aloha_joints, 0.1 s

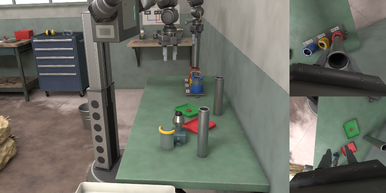R joints 118 36 -123 123 -65 10 -138, 451 -260 330, 0 0 -100, 76 65 0, 42. L joints 112 48 -122 108 -72 10 123, 494 371 307, 0 0 -100, 41 91 0, 53. Torso joints 934. Base. Camera 775 -1584 646, -31 88 -36, 95 32 -4
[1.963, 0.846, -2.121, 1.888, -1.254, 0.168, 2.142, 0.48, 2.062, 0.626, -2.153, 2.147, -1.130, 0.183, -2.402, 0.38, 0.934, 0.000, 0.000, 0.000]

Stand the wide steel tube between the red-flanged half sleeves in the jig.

[1.968, 0.849, -2.119, 1.897, -1.258, 0.168, 2.148, 0.39, 2.063, 0.628, -2.153, 2.151, -1.130, 0.181, -2.401, 0.38, 0.935, 0.000, 0.000, 0.000]
